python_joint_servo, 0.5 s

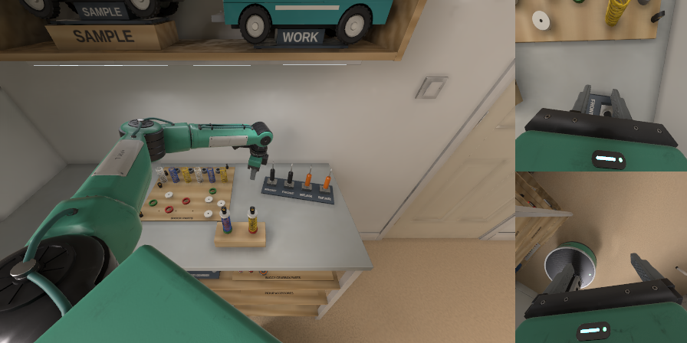R joints 11 78 -16 125 -102 93 -142, 413 -428 145, 0 0 -100, 0 -100 0, 110. L joints 81 48 -95 81 79 -83 -36, 662 379 90, -1 15 -99, 95 31 4, 40. Torso joints 662. Base. Head 31 41. Camera 127 42 661, 64 38 -66, 51 -86 0
right.servo_j([0.197, 1.360, -0.282, 2.188, -1.786, 1.624, -2.481])
right.gripper.move(0.110)
left.servo_j([1.421, 0.836, -1.663, 1.419, 1.375, -1.447, -0.632])
left.gripper.move(0.040)
torso.move(0.662)
base.move(0.000, 0.000, 0.000)
head.move(0.535, 0.722)

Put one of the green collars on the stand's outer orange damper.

right.servo_j([0.199, 1.358, -0.282, 2.188, -1.786, 1.626, -2.481])
left.servo_j([1.448, 1.138, -1.777, 1.777, 1.079, -1.304, -1.313])
left.gripper.move(0.047)
head.move(0.532, 0.723)
